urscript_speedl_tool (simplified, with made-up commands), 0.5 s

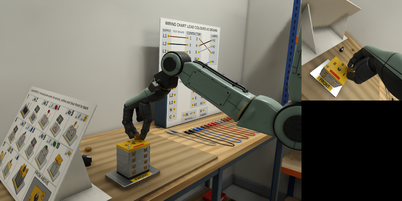R -36 258 767, 1 100 0, -81 0 58, 16, tips 19 39 148, 31 75 150, 8 73 149, -13 51 68. Base. Camera 399, 0 19 98, 100 -2 0

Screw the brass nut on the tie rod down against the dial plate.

speedl(in_tool([0.001, 0.002, 0.000, 0.00, 0.00, 1.27]), a=5)
rq_move(253)
set_thumb([0.002, -0.007, 0.001])
set_index([0.000, 0.003, 0.000])
set_middle([0.000, 0.002, 0.001])
set_ring([0.000, 0.000, 0.000])
set_base([0.000, 0.000, 0.000])
